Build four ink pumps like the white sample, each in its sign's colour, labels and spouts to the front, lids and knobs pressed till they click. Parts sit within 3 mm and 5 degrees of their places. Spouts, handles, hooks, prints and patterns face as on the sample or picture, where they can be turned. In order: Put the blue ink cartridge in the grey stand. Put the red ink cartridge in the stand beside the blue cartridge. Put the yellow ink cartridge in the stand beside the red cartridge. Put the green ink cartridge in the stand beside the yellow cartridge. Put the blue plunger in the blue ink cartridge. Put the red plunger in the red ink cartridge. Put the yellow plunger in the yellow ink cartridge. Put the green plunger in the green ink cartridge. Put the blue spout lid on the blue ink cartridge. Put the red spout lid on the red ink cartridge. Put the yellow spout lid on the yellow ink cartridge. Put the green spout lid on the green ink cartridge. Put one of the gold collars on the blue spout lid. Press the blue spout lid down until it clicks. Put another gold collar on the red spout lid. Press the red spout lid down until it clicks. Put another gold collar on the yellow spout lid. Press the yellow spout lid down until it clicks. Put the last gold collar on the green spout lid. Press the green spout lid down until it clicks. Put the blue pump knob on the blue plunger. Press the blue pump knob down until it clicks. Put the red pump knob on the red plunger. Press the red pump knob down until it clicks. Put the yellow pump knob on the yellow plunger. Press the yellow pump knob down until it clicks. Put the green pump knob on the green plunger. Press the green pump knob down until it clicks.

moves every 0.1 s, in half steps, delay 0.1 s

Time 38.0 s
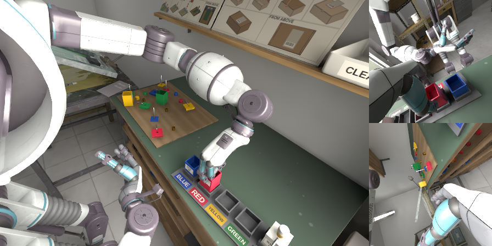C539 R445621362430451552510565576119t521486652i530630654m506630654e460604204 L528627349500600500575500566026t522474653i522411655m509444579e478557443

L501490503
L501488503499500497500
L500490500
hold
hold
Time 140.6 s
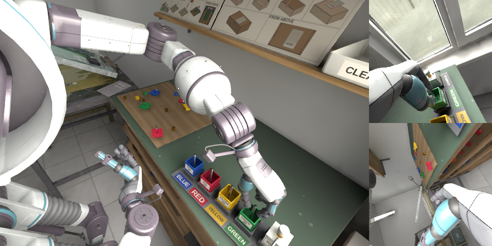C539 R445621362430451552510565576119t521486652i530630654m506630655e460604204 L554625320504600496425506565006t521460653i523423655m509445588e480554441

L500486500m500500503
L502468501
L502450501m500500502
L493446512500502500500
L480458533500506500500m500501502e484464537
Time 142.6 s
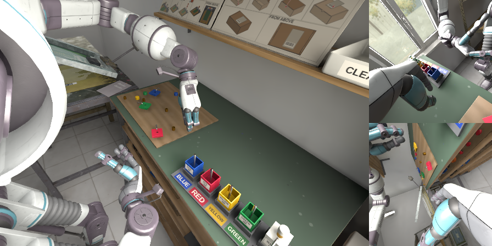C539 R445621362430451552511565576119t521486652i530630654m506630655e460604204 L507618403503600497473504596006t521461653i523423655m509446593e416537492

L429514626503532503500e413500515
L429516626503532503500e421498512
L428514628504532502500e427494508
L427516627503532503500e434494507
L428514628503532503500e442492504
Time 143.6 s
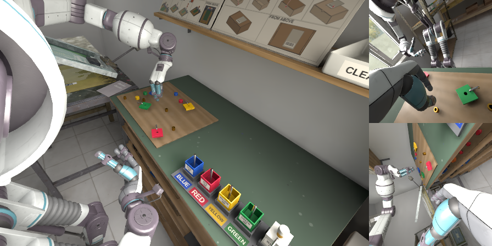C539 R445621362430451552511565576119t521486652i530630654m506630655e460604204 L470625469502600498527501596006t521461653i523423655m509446593e377535496

L436512631503524503500e477494499
L446514623503522503500e489496500
L461510614503520503500e504498500
L484510595503516503500e522502500
L509510576503512503500e540506502
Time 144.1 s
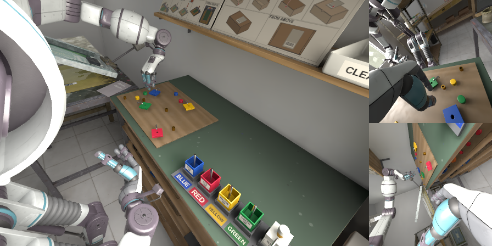C539 R445621362430451552511565576119t521486652i530630654m506630654e460604204 L458627495501600498543501590006t521461653i523423655m509446593e374534496

L529516556504510502500e551508502
L539528541504510502500
L533534525
L519532512502504501500
L505520504
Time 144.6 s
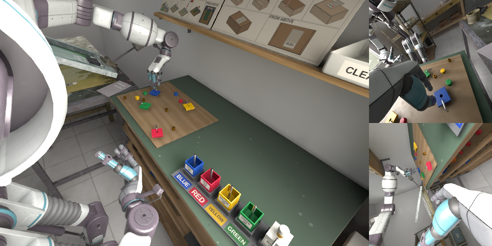C539 R445621362430451552510565576119t521486652i530630654m506630654e460604204 L465634507500600499550501587006t521461653i523423655m509446593e387538496

hold
hold
L500502500
hold
hold
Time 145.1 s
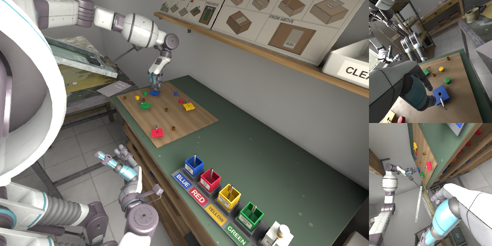C539 R445621362430451552510565576119t521486652i530630654m506630655e460604204 L465635507500600499550500587006t521461653i523423655m509446593e387538496

hold
L499506497t501504500i500497500
L498514495t500507500i499493500
L499526493500502500500t501510500i499490500
L500534496t500511500i498489500
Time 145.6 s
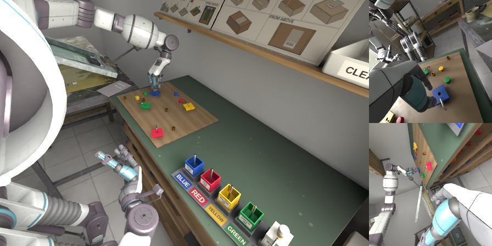C539 R445621362430451552510565576119t521486652i530630654m506630655e460604204 L465637506500600499550500587013t521465653i523419655m509446593e387539496

L501536498t500512500i498489500
L500530500502500501500t500512500i499489500e510506498
L500520500
L500510500
L498506499
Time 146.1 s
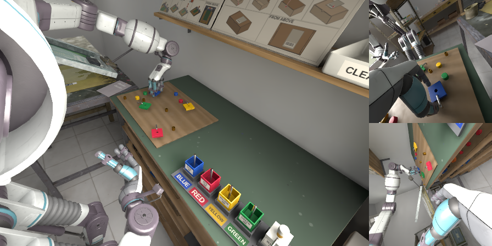C539 R445621362430451552510565576119t521486652i530630654m506630655e460604204 L465644506500600500551500586037t521481653i521403655m509446593e390542495

L500502500i500499500
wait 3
Lt500496500i500504500
Lt500495500i500506500
Lt500495500
Lt500496500i501506500
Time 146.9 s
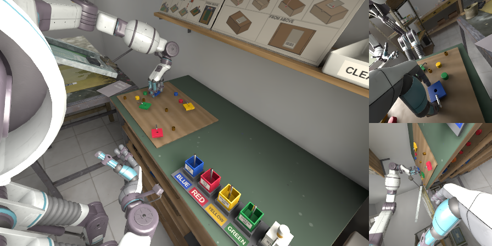C539 R445621362430451552510565576119t521486652i530630654m506630655e460604204 L465644506500600500551500586034t522480653i521405655m509446593e390542495

Lt500496500i501507500
Li501507500
Li500505499m500500499
Lt501491499i501510498m500500497
Lt501484497i502515496m500501496
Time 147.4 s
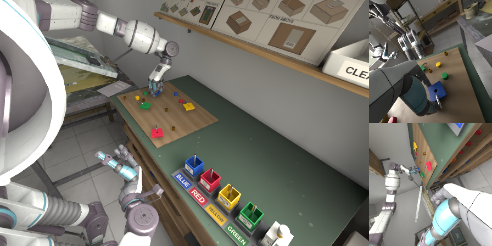C539 R445621362430451552510565576119t521486652i530630654m506630654e460604204 L465644506500600500551500586029t521477654i522410655m509446593e390542495

Lt501483497i502516497m500500496
L500494500t501481496i502517496m500500496
L500484500m500500496
L504470491500494500500m500500496
L508460475500486500500t501483497m500500496
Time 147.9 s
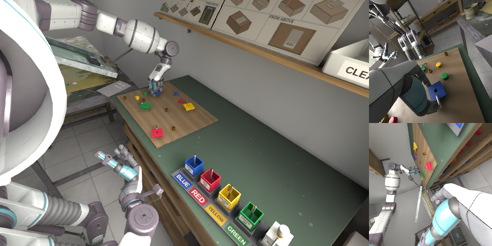C539 R445621362430451552510565576119t521486652i530630654m506630654e460604204 L465643506500600500551500586027t521475653i522411655m509446587e389542495

L517456449498474499500
L525456420498462499500m500500496e466482503
L535458397498452499500e464482502
L539460388500444500500e462484501
L539466388498440499500t502483497m500499498e457490499
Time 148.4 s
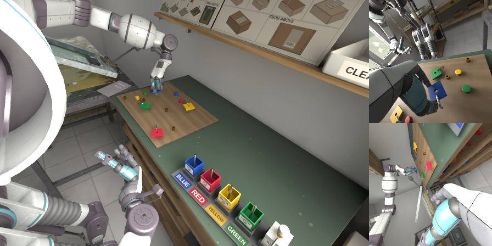C539 R445621362430451552510565576119t521486652i530630654m506630655e460604204 L470633491500600501528499596027t521476653i522411655m509446581e382537496

L536472394496438498500e457492499
L535474397497438497500e455492498
L531478400496440498500e461492499
L532476403497440497500
L533476407497438497500
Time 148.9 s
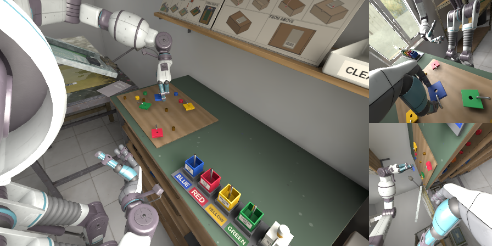C539 R445621362430451552510565576119t521486652i530630654m506630655e460604204 L479625465499600501476499597027t522476653i522411655m509445579e373535496

L532476409499440497500
L530478413498440499500e489484500
L529480417499444497500e497484501
L526482422499448497500e506486502
L522486427499452497500e508504501
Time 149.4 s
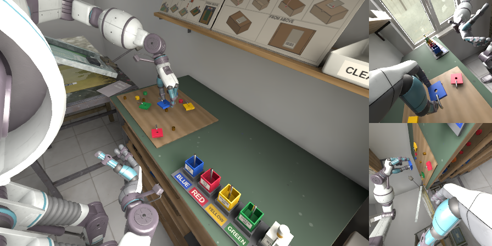C539 R445621362430451552510564576119t521486652i530630654m506630655e460604204 L487620443499600501432499573027t522476653i522411655m509445579e369532496

L524482428499454497500e513526499
L524482428499454497500e517552496
L525484426498452499500e525572493
L527482420498446499500e545574491
L530480415501442498500
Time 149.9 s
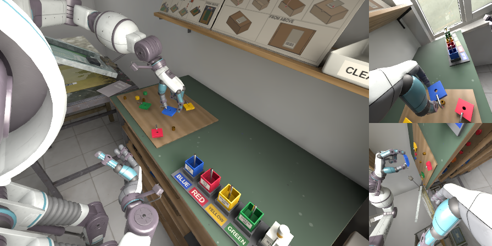C539 R445621362430451552510565576119t521486652i530630654m506630655e460604204 L492616425499600499408500539027t522476653i522411655m509445579e374540495

L533478407501442498500
L534478404503442499500
L535478402503440499500e656568466
L536480400503442499500e673568450
L537482398502444501500e686554435
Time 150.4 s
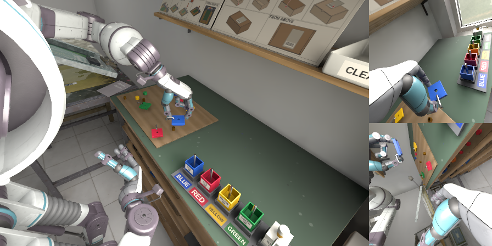C539 R445621362430451552510565576119t521486652i530630654m506630655e460604204 L500610403500600499401500490027t522476653i522411655m509445579e400557491

L535486397502446501500e694530421
L536490396502450501500e692508410
L536500396504454502500e678506397
L530516413503460503500e648494406
L522530433504470502500e611476428
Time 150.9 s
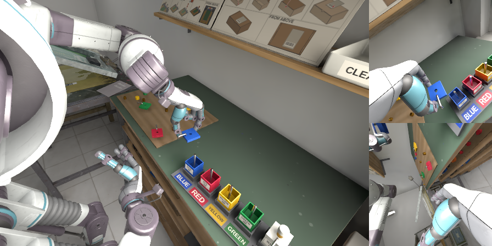C539 R445621362430451552510564576119t521486652i530630654m506630654e460604204 L509607378501600498415500447027t522476653i522411655m509445579e444564472

L511536463502480501500e570470458
L504526484500490500500e535476480
L500518500e510488496
hold
hold
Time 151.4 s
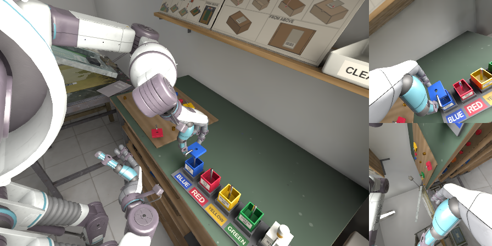C539 R445621362430451552510565576119t521486652i530630654m506630654e460604204 L512614368501600499425500434027t522476653i522411655m509445579e460559461

hold
hold
L498502499e503494499
L498506499500498500500e506486500
L498508499497498501500e508480501
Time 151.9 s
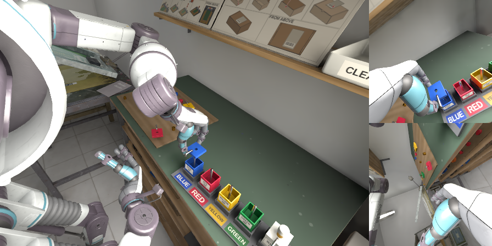C539 R445621362430451552510565576119t521486652i530630654m506630654e460604204 L512614368501600499425500434027t522476653i522411655m509445579e461558462

L500510500497498501500e507478503
L499512502e507478503
L499508502e508476501
L500512500e509478499
L500512500e510478498
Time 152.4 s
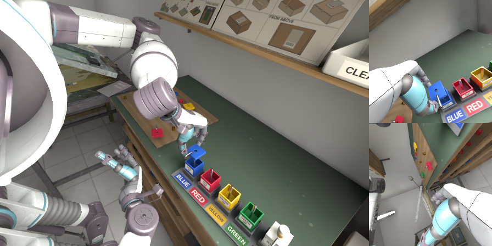C539 R445621362430451552510565576119t521486652i530630654m506630655e460604204 L512617369501600498426499433027t522476653i522411655m509445579e462554462

L500512500e505486498
L498512499e503496499
L500510500
L500512500
L500512500
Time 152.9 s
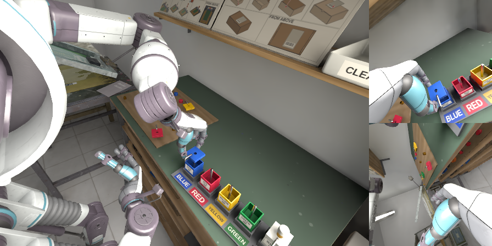C539 R445621362430451552510565576119t521486652i530630654m506630654e460604204 L512620368501600498425499433027t522476653i522411655m509445579e464551462

L500512500
L500512500
L500512500
L500512500
L500512500
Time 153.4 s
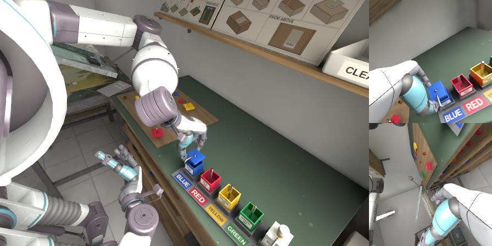C539 R445621362430451552510565576119t521486652i530630654m506630654e460604204 L512623368501600498425499433027t522476653i522411655m509445579e463553462

L500512500
L500512500
hold
hold
L500500500
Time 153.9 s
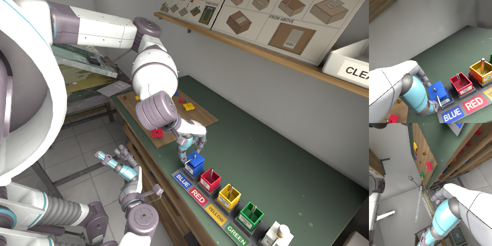C539 R445621362430451552510565576119t521486652i530630654m506630654e460604204 L512625368501600498425499433027t522476653i522411655m509445579e463555461

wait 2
L500502500
L500504500
L499506502498502499500
L499508502
L499510502
L500512500e502500496
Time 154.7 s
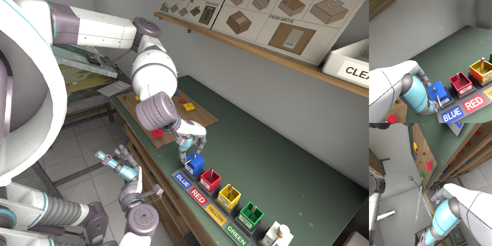C539 R445621362430451552510565576119t521486652i530630654m506630654e460604204 L512626369501600497425499434027t522476653i522411655m509445579e462555462

L500510500
hold
hold
L500500500
hold
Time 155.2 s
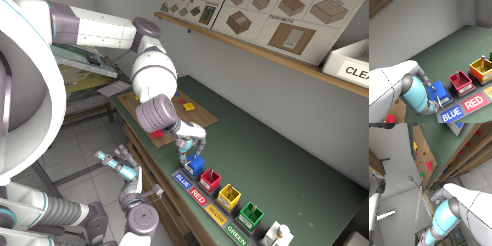C539 R445621362430451552510565576119t521486652i530630654m506630654e460604204 L512628369501600497425499434027t522476653i522411655m509445579e462555462

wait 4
Lt501484497i502515497m500499499
Lt500493499i501507499m500499500
Lt500501500i500499500m500501500
Lm500501501
Lt500501500
Li500499500
Lt500502500i500498500
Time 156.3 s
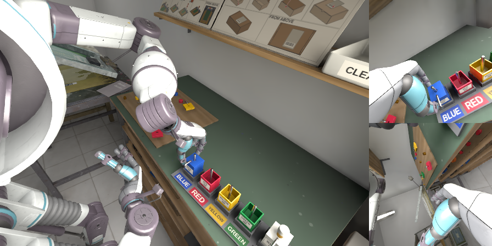C539 R445621362430451552510565576119t521486652i530630654m506630654e460604204 L512628369501600497425499434030t522478653i522409655m509445579e462555462

Lt500505500i499494500m500500502
Lt500506500i499493500m500501507
Lt500504500m500501509
Lt500501500m500501509
Lm500499506
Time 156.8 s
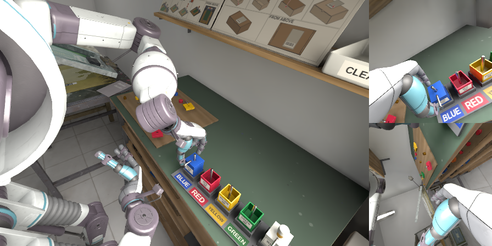C539 R445621362430451552510565576119t521486652i530630654m506630655e460604204 L512628369501600497425499434039t522483653i521402655m509446587e462555462

Lm500499504
L500492500
L500478500
L500460500
L500446500m500500501
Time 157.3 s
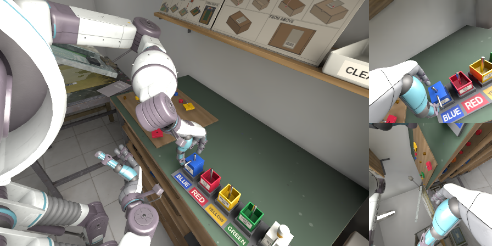C539 R445621362430451552510565576119t521486652i530630654m506630655e460604204 L512626369501600497425499434039t522483653i521402655m509445592e462555462

L494448508501508498500e495460517
L487460521501520498500
L475478537502534501500
L466490551502546501500
L462496558500556500500e394442587
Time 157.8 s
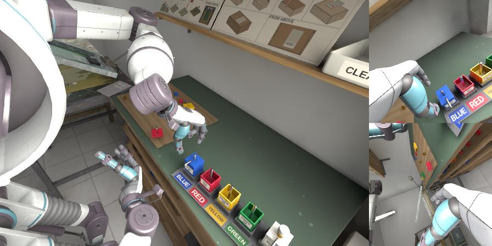C539 R445621362430451552510565576119t521486652i530630654m506630654e460604204 L509616373501600498415500447039t522483653i521402655m509446593e453543472

L460502559498560499500e376440587
L463504556499562497500e370442577
L465506552499562497500
L466506551500562500500
L467508551500562500500e387444541
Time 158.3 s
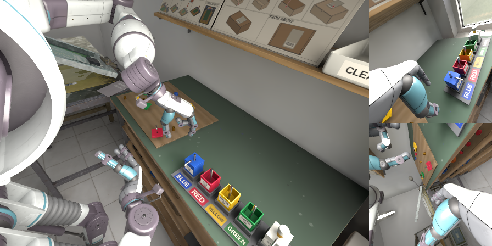C539 R445621362430451552511565576119t521486652i530630654m506630655e460604204 L500616386502600499400501491039t522483653i521402655m509446593e429532488

L470508550498562499500e402434530
L471510548498562499500
L469512548499560502500e434438513
L472512547499560502500e459426504
L473512543499554502500e487420495
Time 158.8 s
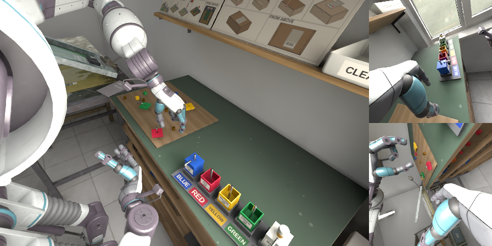C539 R445621362430451552511565576119t521486652i530630654m506630654e460604204 L492618398501600499410501543039t522483653i521402655m509446593e407517495

L480510537500544500500e509416489
L482510532500538500500e527418481
L483510530499536502500e543410475
L486512529501530503500e543430475
L491510527502524501500e515474489
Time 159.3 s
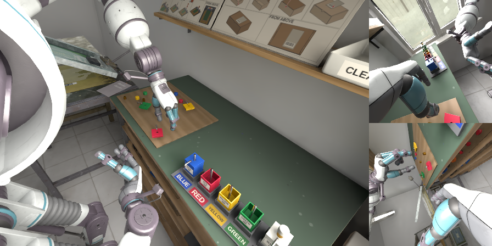C539 R445621362430451552510565576119t521486652i530630654m506630655e460604204 L486621407501600499436502577039t522483653i521402655m509446593e409495491

L490512519502524501500
L485516520501524503500
L484514523500526500500
L480520531500536500500e441594521
L477534534500544500500e445606518
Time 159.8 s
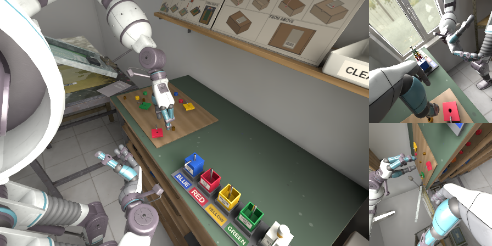C539 R445621362430451552511565576119t521486652i530630654m506630655e460604204 L483624412501600500451501587039t522483653i521402655m509446593e403503494

L479540528500542500500e465592511
L487538521500532500500e492558503
L493534510502522501500e511530500
L500522504502512501500e516512498
L500512500e510506498
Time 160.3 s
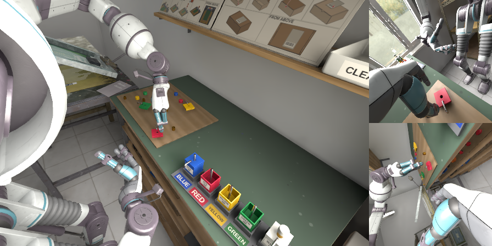C539 R445621362430451552511565576119t521486652i530630654m506630655e460604204 L479633418501600499480501598039t522483653i521402655m509446593e395522497

hold
hold
hold
hold
L502506501
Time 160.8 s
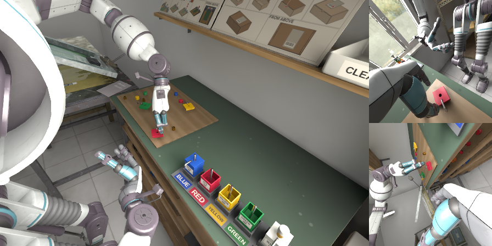C539 R445621362430451552510565576119t521486652i530630654m506630654e460604204 L479634418501600500481500598039t522483653i521402655m509446593e397523496

L502514501
L502528501e504524500
L502536501502500501500e501540498
L500538500
L500530500500500500500
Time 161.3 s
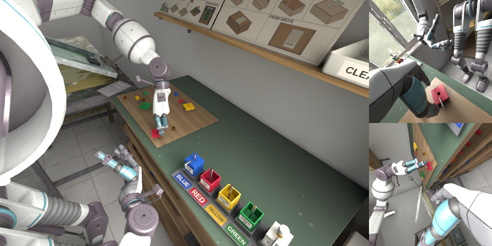C539 R445621362430451552510565576119t521486652i530630654m506630655e460604204 L479640418500600500482500598039t522483653i521402655m509446593e397529496

L500524500
L500514500
L500506500
L500502500
hold
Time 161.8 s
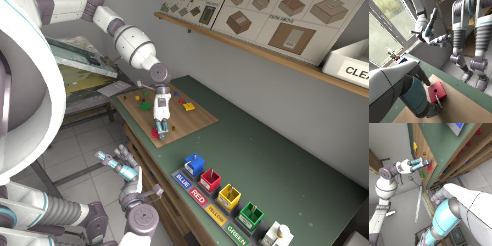C539 R445621362430451552510565576119t521486652i530630654m506630654e460604204 L479644418500600500481500598039t522483653i521402655m509446593e398531496

hold
Lt500496500i501504500
Lt500495500i501505500
Li501505500
Lt499496500i500505500
Lt499496500i500505500
Lt500496500i500505500
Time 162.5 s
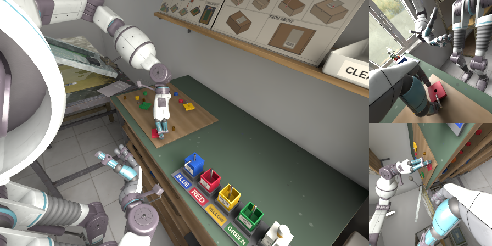C539 R445621362430451552510565576119t521486652i530630654m506630655e460604204 L479644418500600500481500598031t521478653i522408655m509446593e398531496

Lt501500500i500501500
Lt501494499i501506499m500500498
Lt501488498i502512498m500501496
Lt501483497i502516497
L500494500m500500496
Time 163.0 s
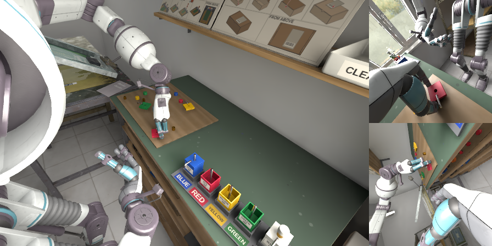C539 R445621362430451552510565576119t521486652i530630654m506630655e460604204 L479644418500600500481500598027t522476653i522410655m509446590e398531496

L500482500t501483497i502517497m500500496
L505464493500492500500m500500496
L511446483500480500500m500500496e492464503
L520440469500468500500m500500496
L531442459500458500500
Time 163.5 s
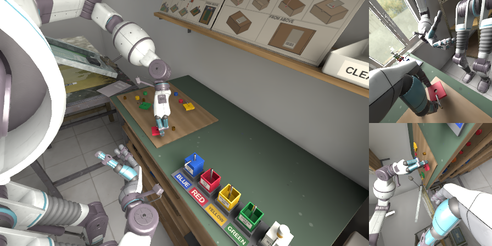C539 R445621362430451552510565576119t521486652i530630654m506630655e460604204 L481636416500600500473500596027t522476653i522411655m509446584e396525496

L536450450500454500500m500500496
L534458449500454500500e526474496
L533466449498456499500e512512498
L532472450498456499500m500498498e496554500
L532472450498454499500e494582498
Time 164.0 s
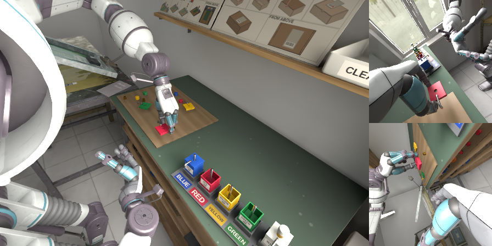C539 R445621362430451552510565576119t521486652i530630654m506630655e460604204 L488626405499600500442499581027t521476653i522411655m509446580e401520496

L535470448501448498500e507584494
L539474443501444498500
L545470441501440498500
L545474439501438498500
L545474439501436498500e593566465
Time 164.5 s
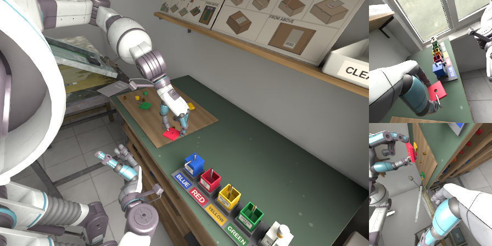C539 R445621362430451552510565576119t521486652i530630654m506630655e460604204 L497619392499600500412499548028t521476653i522411655m509444578e407538494

L544474438501436498500e610560455
L544474438501438498500e622554443
L545478434503438499500e633554428
L548478433503438499500e642544415
L549480430502438501500e651526401
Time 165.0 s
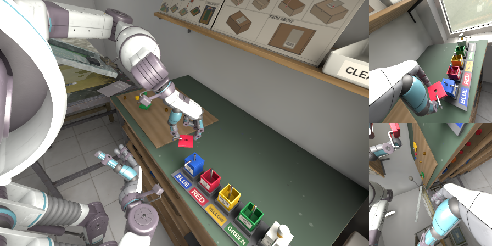C539 R445621362430451552510565576119t521486652i530630654m506630654e460604204 L508612377500600499400500496028t521476653i522411655m509444578e433552482

L550482428504438502500e646526390
L551486426504442502500e629530381
L547498429504448502500e612522384
L540512441504458502500e593498405
L529524456504468500500e572484426
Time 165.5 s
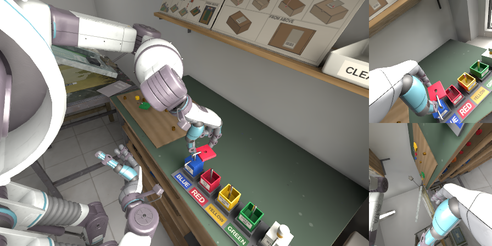C539 R445621362430451552510564576119t521486652i530630654m506630655e460604204 L521608359500600498414499448028t521476653i522411655m509444578e465559457

L517528475503480499500e545480456
L507526490500488500500e523484477
L501516498e509490493
Le503496499
hold
